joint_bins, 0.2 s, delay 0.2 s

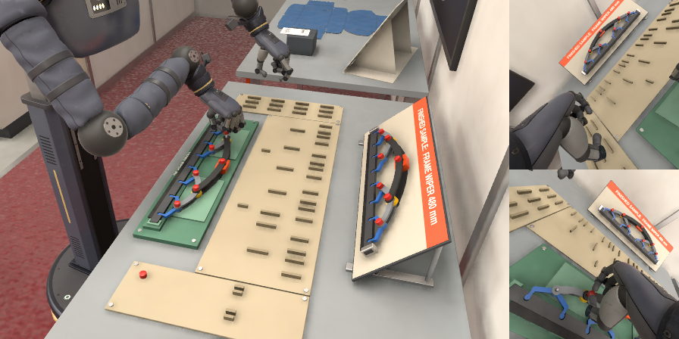R joints 36 4 -85 104 2 -95 75, 364 112 42, -2 -3 -100, 98 20 -3, 3, tips 18 33 108, 19 56 108, 7 45 63, -10 43 56, -22 42 51. L joints 58 86 -90 132 30 -47 65, 405 320 124, 0 0 -100, -100 9 0, 25, tips 16 -20 106, 16 -75 108, 7 -44 74, -10 -40 65, -21 -39 59. Torso joints 767. Camera 865 -791 658, -34 74 -58, 90 43 2

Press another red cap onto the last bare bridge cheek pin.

129 128 125 126 129 130 131 0 129 129 128 128 128 128 128 128 128 128 128 128 128 128 128 128 128 128 128 129 128 128 67 128 128 128 128 128 128 128 128 128 128 128 128 128 128 128 127
